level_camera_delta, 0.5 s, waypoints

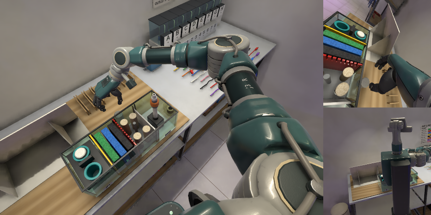R -211 539 396, -1 100 -1, -91 -1 -42, 52, tips 15 13 124, 24 81 125, 6 80 125, -10 40 66, -21 40 59. Base. Head -28 54. Camera 707, 0 82 58, 100 0 0

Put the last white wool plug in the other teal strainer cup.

R507577511501498499501t500500500i500500500m500500500r500500499l500500500 B500500500
